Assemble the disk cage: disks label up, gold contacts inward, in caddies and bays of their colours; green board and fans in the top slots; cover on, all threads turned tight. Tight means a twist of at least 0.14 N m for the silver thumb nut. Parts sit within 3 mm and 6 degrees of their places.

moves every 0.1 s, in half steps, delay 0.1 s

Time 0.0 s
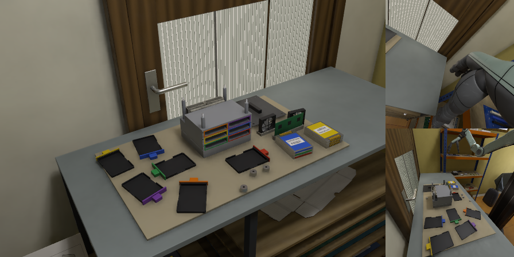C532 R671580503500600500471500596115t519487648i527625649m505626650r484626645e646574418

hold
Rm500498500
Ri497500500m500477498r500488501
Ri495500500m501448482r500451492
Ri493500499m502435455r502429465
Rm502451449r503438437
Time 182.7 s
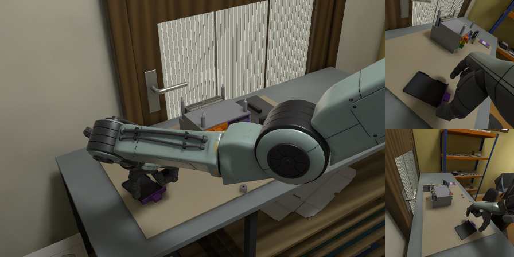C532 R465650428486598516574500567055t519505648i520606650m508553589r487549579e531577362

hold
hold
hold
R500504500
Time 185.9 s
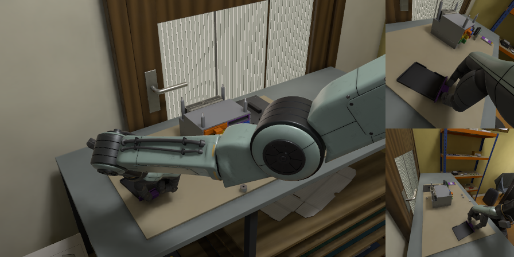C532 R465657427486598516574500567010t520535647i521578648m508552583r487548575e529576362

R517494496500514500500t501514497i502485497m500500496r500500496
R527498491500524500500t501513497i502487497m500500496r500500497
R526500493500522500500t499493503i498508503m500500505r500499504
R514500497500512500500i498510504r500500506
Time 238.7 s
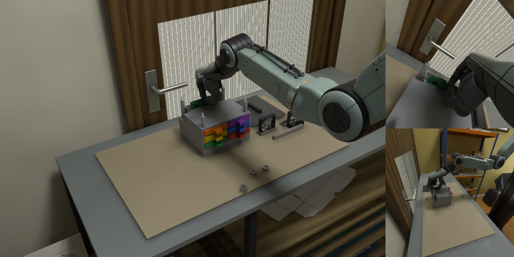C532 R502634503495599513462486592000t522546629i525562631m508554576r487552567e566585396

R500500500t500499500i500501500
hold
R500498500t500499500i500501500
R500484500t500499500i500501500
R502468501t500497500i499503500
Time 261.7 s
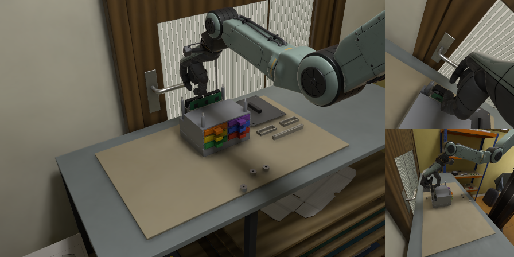C532 R492626502498600495451503587010t522536629i523578631m508552589r487548579e558573408

Rt499467520i502536519m498526549
Rt500462515i505538511m500564554
Rt500469505i509524503m501563537
Rt498483498m502547512
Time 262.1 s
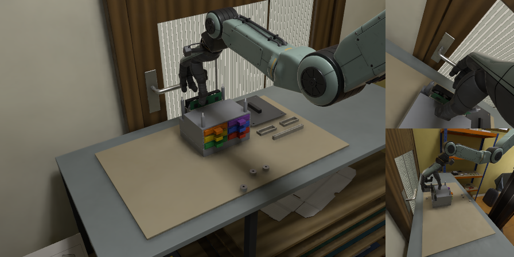C532 R492626502498600495451503587085t522500650i525617651m506591646r487548580e558573408

Rt498491498i504505499m501522500
hold
hold
hold
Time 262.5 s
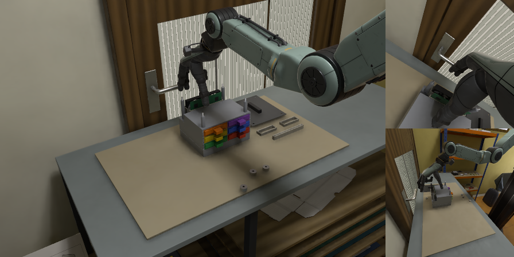C532 R492626502498600495451503587115t520487648i531624649m508625650r487548580e558573408

hold
R507496503500510500500t499507501i500498500m500498500
R518492509501522498500t499510501i500495500m500494500
R535488514501536498500t500512501i500492500m500491500
R553486518501550498500t500511500i500491500m500489500
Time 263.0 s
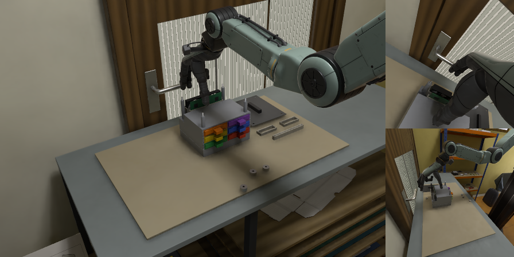C532 R494625503498600495458503591111t519493648i531622650m508624650r487548580e558574408

R578490526503560499500t500511500i500490500m500489500
R600496530503566499500t500511500i500490500m500489500
R616504532501566498500t500511500i500489500m500489500
R625508531501564496500t500512500i500489500m500489500
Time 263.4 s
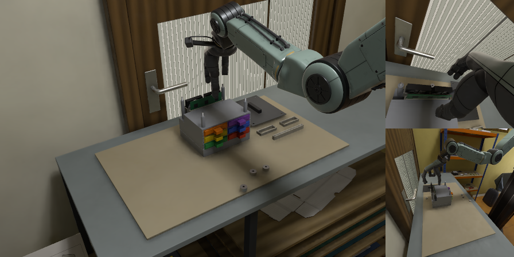C532 R510623509496600498501502600084t520506649i530610650m508610650r487548580e561576406

R630522524500564496500t500512500i500489500m500489500
R625536516500566496500t500510500i500489500m500489500
R607554501500568496500t500509500i500489500m500489500
R586568484500568496500t500508500i500489500m500489500
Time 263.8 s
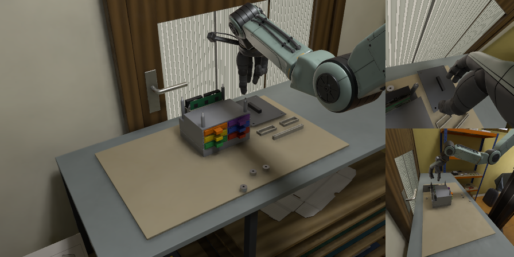C532 R538627514497600500548502588057t520520649i530596650m508596650r487548580e567577408

R555578470500562496500t500508500i500489500m500489500
R530578462500554496500t500509500i500489500m500489500
R512562464500538496500t500501500i500499500m500499500r500500499
R501540475499524497500t500498500i501500500m501500500r500501500
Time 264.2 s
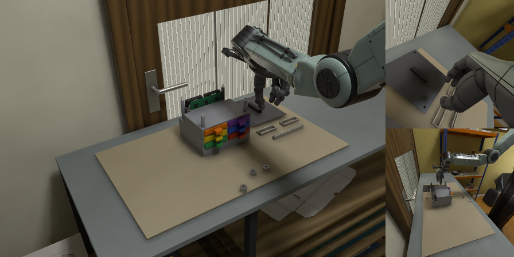C532 R551643509499600501582501557034t520530649i531582650m508583650r487548580e566576410

R501520487t499500500i500499500m500498500r500501500
Rt500501500i500499500m500499500r500500501
Rt500506499i499498500m500498499r500500499
Rt500502500i500499500m500499500r500499500
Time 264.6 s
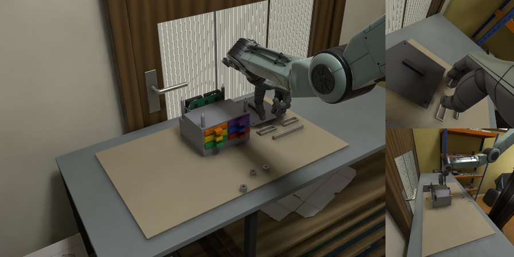C532 R551649505500600501588500547031t519530649i531581650m508581650r487549580e564574411

Rt500501500i500499500m500499500 B501500500
Rt501504500i500498500m500498500r500500499 B508500500
R500500500t500501500i500499500m500499500r500500501 B521500500
Rt500502500r500501500 B535500500
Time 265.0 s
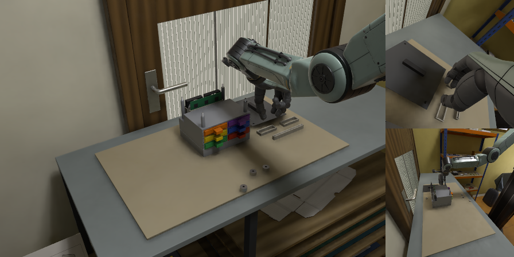C532 R551648506500600501588500547028t519533649i531580650m508580650r487548579e564574412

R497506507498502499500t500499500i500499500r500500501 B544500500
B545500500
B540500500
R502496494 B531500500
